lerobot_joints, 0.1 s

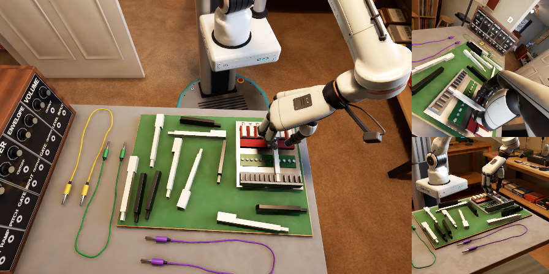R joints -12 28 86 -62 102 93, 627 -2 940, 0 4 -100, -26 -96 -4, 19, tips 21 46 176, 33 86 178, 9 87 178, -14 57 93, -30 55 84. Torso joints 455. Camera 894 -259 1545, -47 7 -88, 20 98 -3
{"j1.pos": -11.7, "j2.pos": 28.2, "j3.pos": 85.8, "j4.pos": -62.0, "j5.pos": 101.9, "j6.pos": 93.2, "grip.pos": 14, "thumb_x.pos": 21.2, "thumb_y.pos": 46.2, "thumb_z.pos": 176.2, "index_x.pos": 33.2, "index_y.pos": 86.2, "index_z.pos": 178.3, "middle_x.pos": 8.8, "middle_y.pos": 86.6, "middle_z.pos": 177.8, "ring_x.pos": -13.7, "ring_y.pos": 57.3, "ring_z.pos": 93.4, "little_x.pos": -30.0, "little_y.pos": 55.4, "little_z.pos": 83.6, "t1.pos": 455.0}

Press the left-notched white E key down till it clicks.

{"j1.pos": -10.7, "j2.pos": 27.2, "j3.pos": 86.2, "j4.pos": -56.6, "j5.pos": 99.0, "j6.pos": 93.9, "grip.pos": 14, "thumb_x.pos": 21.5, "thumb_y.pos": 46.9, "thumb_z.pos": 176.2, "index_x.pos": 33.2, "index_y.pos": 86.1, "index_z.pos": 178.3, "middle_x.pos": 8.7, "middle_y.pos": 86.5, "middle_z.pos": 177.8, "ring_x.pos": -13.8, "ring_y.pos": 57.4, "ring_z.pos": 93.4, "little_x.pos": -29.8, "little_y.pos": 55.7, "little_z.pos": 84.3, "t1.pos": 454.9}
